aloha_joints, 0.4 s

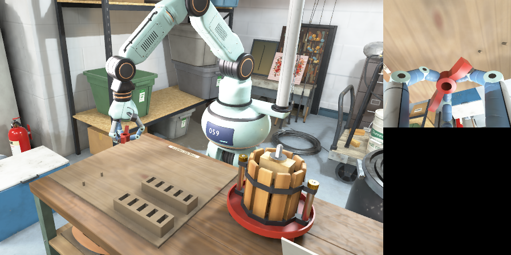R joints 12 39 90 1 47 36, 541 -119 109, 0 0 -100, 66 -75 0, 28, tips 0 -23 132, 19 11 132, -19 10 132. Torso joints 320. Base. Camera 1121 596 549, -74 -54 -39, -61 80 4
[0.214, 0.673, 1.579, 0.014, 0.820, 0.621, 0.20, 0.000, -0.023, 0.132, 0.019, 0.011, 0.132, -0.019, 0.010, 0.132, 0.320, 0.000, 0.000, 0.000]

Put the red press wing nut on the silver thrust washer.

[0.028, 0.537, 1.660, 0.004, 0.880, 0.309, 0.10, 0.000, -0.014, 0.127, 0.008, 0.003, 0.125, -0.009, 0.004, 0.126, 0.320, 0.000, 0.000, 0.000]
